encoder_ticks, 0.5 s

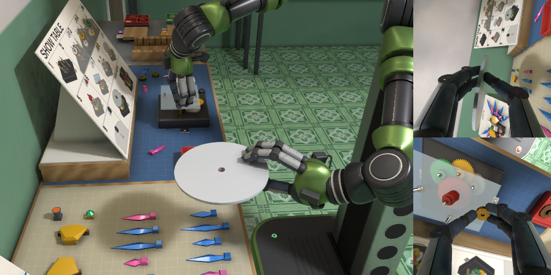R joints -29 11 68 -40 -83 -80, 497 -71 79, 0 1 -100, -44 90 1, 14, tips 0 -17 144, 12 14 146, -12 15 145. L joints 67 -13 77 61 -80 -115, 384 336 177, 88 -45 17, 15 -8 -98, 0, tips 0 9 144, 12 -7 146, -12 -6 146. Torso joints 825. Base. Camera 528 928 625, -9 -83 -56, -100 9 2
1722,2175,2817,1596,1107,1133,14,0,-17,144,12,14,146,-12,15,145,2805,1897,2924,2745,1134,743,0,0,9,144,12,-7,146,-12,-6,146,825,0,0,2048

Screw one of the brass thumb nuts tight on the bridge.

1783,2326,2598,1882,798,1797,0,0,5,134,12,0,140,-12,1,140,2805,1897,2923,2746,1135,742,0,0,-16,129,12,20,129,-12,16,133,825,0,0,2048
